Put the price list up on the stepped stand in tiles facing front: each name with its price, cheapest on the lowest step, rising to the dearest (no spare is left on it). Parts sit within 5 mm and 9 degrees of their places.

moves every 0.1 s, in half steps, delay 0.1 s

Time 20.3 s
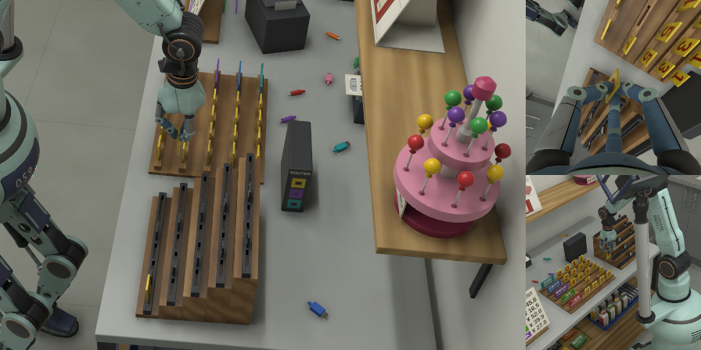C547 R489788534500600501600500496000t500491646i505505645m495505646e426666541

R487516391
R489518391
R487518391
R487518391
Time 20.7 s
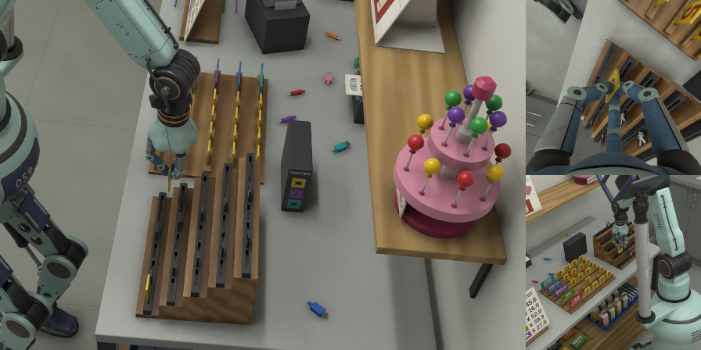C547 R486791510499600501600501495000t500491646i505505645m495505646e428669533

R487518391
R487518391
R487520396
R489530405
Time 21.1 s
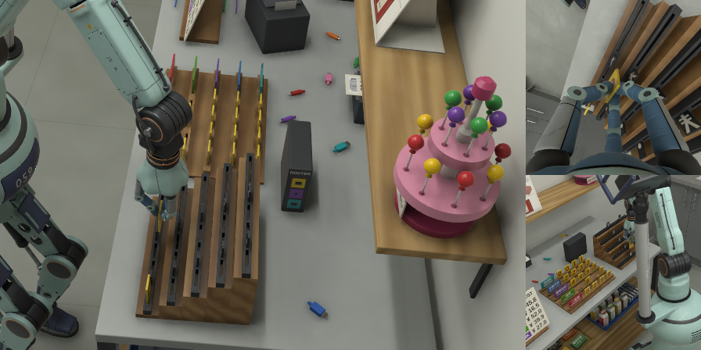C547 R483795487499600501600501495000t500491646i505505645m495505646e432673523

R492540423
R495538456
R497532484
R500520500
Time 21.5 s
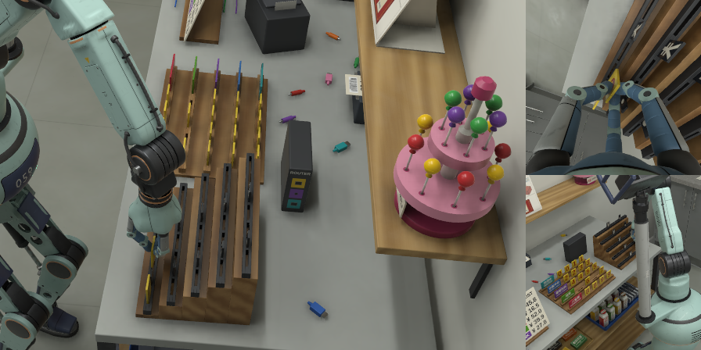C547 R482803476499600501600501495000t500491646i505505645m495505646e436679515

R501512502
hold
R500502500
hold
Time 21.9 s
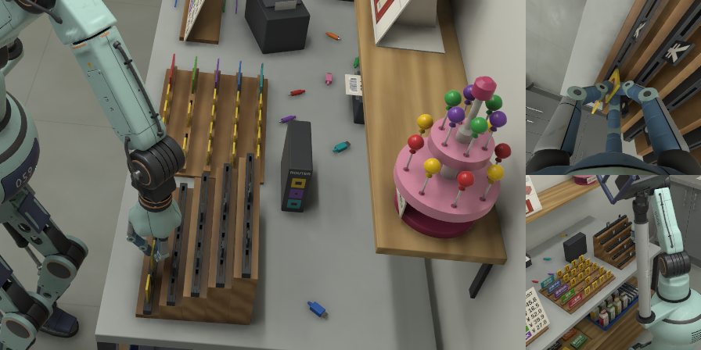C547 R482804477499600500600501495000t500491646i505505645m495505646e436680515

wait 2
R498504501500498500500
R498510501499494498500
R498514501
R500514500
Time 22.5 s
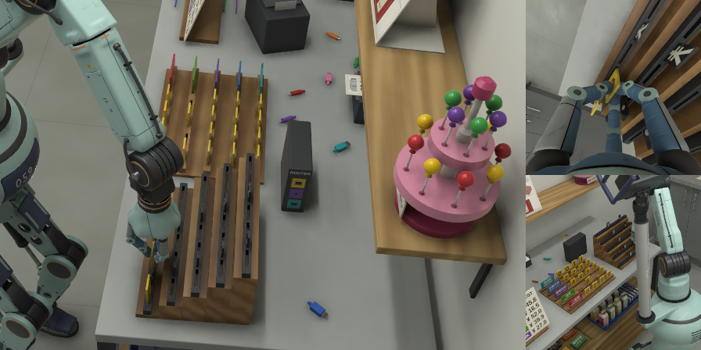C547 R482806477500600500600500497000t500491646i505505645m495505646e437680514

R500516500
R500518500
R500516500
R500512500
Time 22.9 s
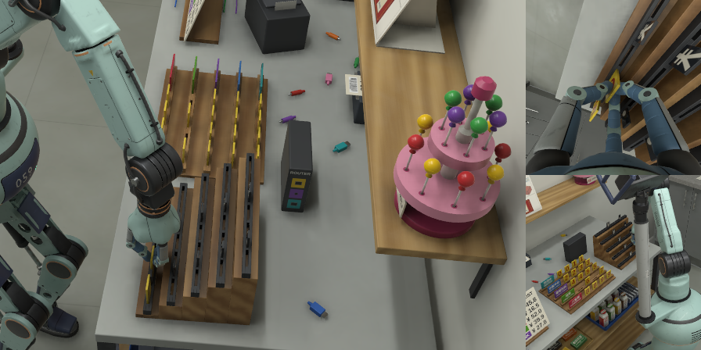C547 R482810477500600500600500497000t500491646i505505645m495505646e438682513

hold
hold
hold
Rt500514492i484489488m516489488
R500498500t500501500i499500500m501500500
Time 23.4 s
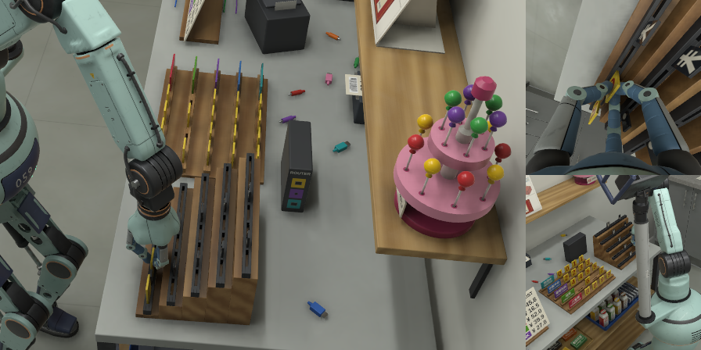C547 R482810477500600500600500498000t500491646i505505645m495505646e439682513

Rt500498500i502501500m498501500
Rt500496500i503502500m497502500
Rt500490499i509504500m490504499
R500494500t500486499i511505500m488505500
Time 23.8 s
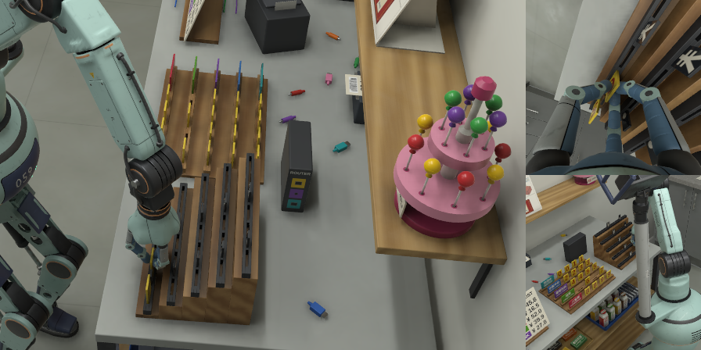C547 R482810477500600500600500498006t500487647i508507645m492507646e438682513

R500478500t500490500i510504501
R501462504t500496500i507502501
R510442520m497501501
R519430538
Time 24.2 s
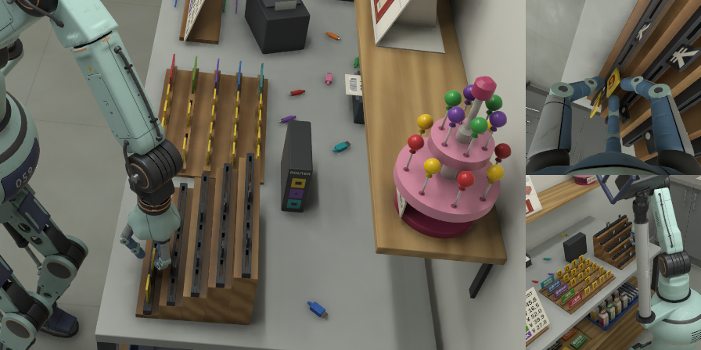C547 R482804477500600500600500498029t500476646i518511646m481511646e435678517

R528438563
R531456585
R528472596
R524474599
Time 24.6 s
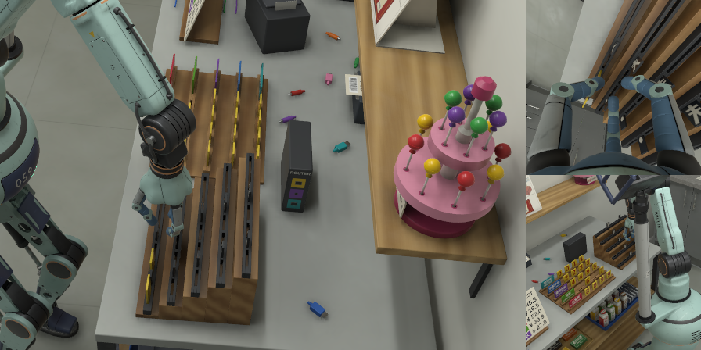C547 R488792492500600500600500498030t500477646i519511646m480512647e432672527

R524474599
R526474599502502499500
R536474596
R545474591
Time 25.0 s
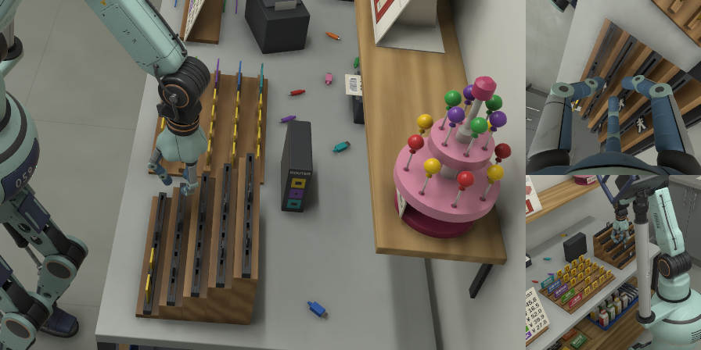C547 R494787514500600500600500497030t500477646i519511646m480512647e430669535

R559478581
R569480574
R577486565
R582492560502502499500
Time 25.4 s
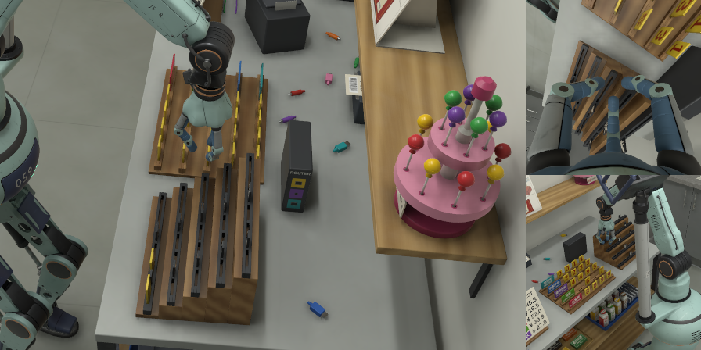C547 R507782531500600500600500496030t500477646i519511646m480512647e437673540

R588502558
R585514557
R575534557
R562554555
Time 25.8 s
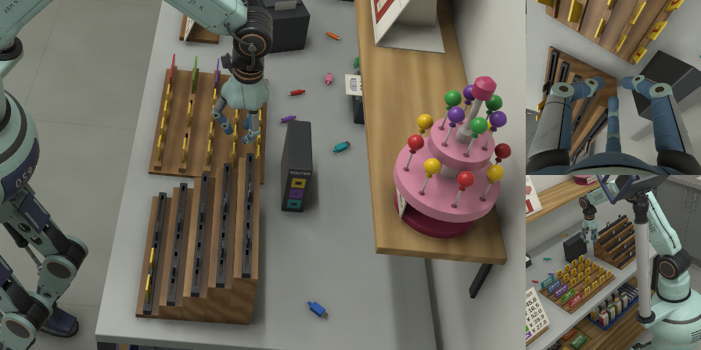C547 R526783543499600500600501496030t500477646i519511646m480512647e450683545

R542574544
R525584528
R512566513
R503542503
